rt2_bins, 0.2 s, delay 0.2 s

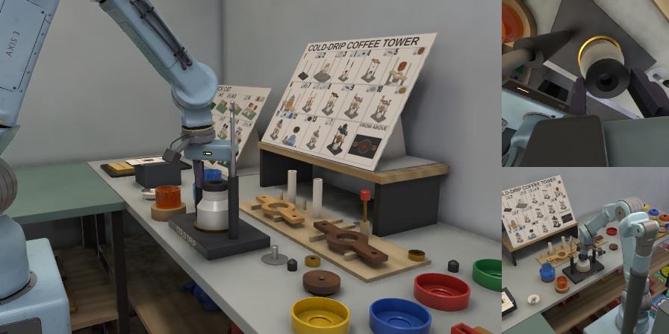R 468 -4 920, 11 11 -99, 72 -69 1, 60. Camera 115 -840 1146, 48 85 -21, 87 -49 0

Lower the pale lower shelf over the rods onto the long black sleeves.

0 136 128 140 127 128 131 44
